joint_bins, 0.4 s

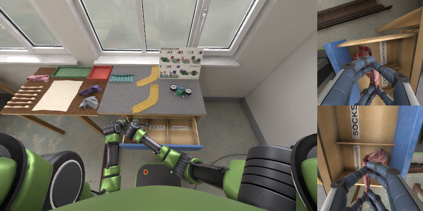R joints -56 11 83 -37 -67 -123, 421 160 777, 8 0 -100, -99 -10 -8, 0, tips 0 -12 144, 12 0 145, -12 1 145. L joints 11 -19 114 21 -54 149, 424 248 777, 9 -2 -100, 97 -24 9, 0, tips 0 11 143, 12 2 145, -12 -1 145. Torso joints 628. Base. Head 0 57. Camera 102 2 1620, 54 0 -84, 0 -100 0

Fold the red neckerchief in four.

133 132 107 108 152 144 0 128 128 128 128 128 128 128 128 128 128 134 107 144 155 113 1 128 128 128 128 128 128 128 128 128 128 128 128 128 128 128
